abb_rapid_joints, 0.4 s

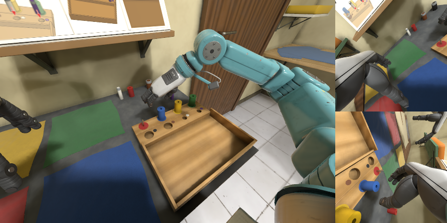R joints 101 65 -60 122 96 -64 -43, 553 -195 111, 51 -1 -86, 0 100 -1, 52, tips 15 13 124, 22 80 125, 4 80 125. L joints 145 37 -82 129 92 -96 93, 461 105 187, 0 0 -100, -100 0 0, 96, tips 15 12 123, 21 -106 124, 4 -106 125. Torso joints 86. Base. Head -32 42. Camera 250 -44 359, 63 -39 -67, -53 -85 0
T_ROB_R: MoveAbsJ [101.3,64.5,-59.8,121.6,96.1,-63.8,-43.0], vmax, fine, tool0;
T_ROB_R: g_MoveTo 52.0;
T_ROB_R: Set_thumb [14.7,13.0,124.5];
T_ROB_R: Set_index [21.6,79.7,125.4];
T_ROB_R: Set_middle [4.1,80.4,125.2];
T_ROB_L: MoveAbsJ [145.1,36.8,-82.0,129.4,91.8,-96.3,92.6], vmax, fine, tool0;
T_ROB_L: g_MoveTo 96.0;
T_ROB_L: Set_thumb [15.2,12.0,123.1];
T_ROB_L: Set_index [21.2,-105.7,124.2];
T_ROB_L: Set_middle [4.1,-106.2,125.3];
Set_torso [86.1];
Set_base [0.0,0.0,0.0];
Set_head [-32.0,42.1];

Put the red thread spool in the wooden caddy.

T_ROB_R: MoveAbsJ [104.0,60.1,-61.6,119.6,87.0,-67.4,-23.4], vmax, fine, tool0;
T_ROB_R: Set_thumb [14.8,12.6,124.5];
T_ROB_R: Set_middle [4.1,80.1,125.1];
Set_base [0.0,0.2,0.0];
Set_head [-32.1,42.0];
